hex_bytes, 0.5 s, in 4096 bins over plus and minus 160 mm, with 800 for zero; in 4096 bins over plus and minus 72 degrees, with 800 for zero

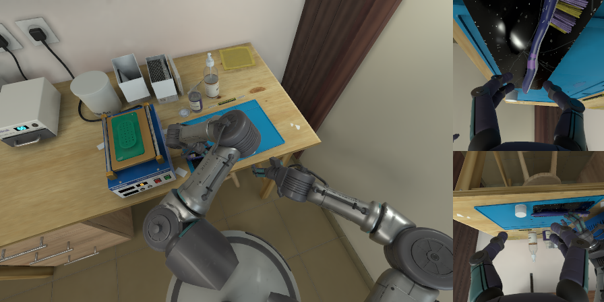R 114 544 273, -25 72 64, -93 1 -38, 52, tips 0 -32 96, 8 32 97, -8 31 96. L -59 628 374, 51 83 22, -39 0 92, 36, tips 0 24 95, 8 -24 96, -8 -22 97. Camera 665, 0 86 51, 100 0 0

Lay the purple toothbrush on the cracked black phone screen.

8008008008008008005E480080080080080080080080080068580048B80080080094E800800800800800800800800800
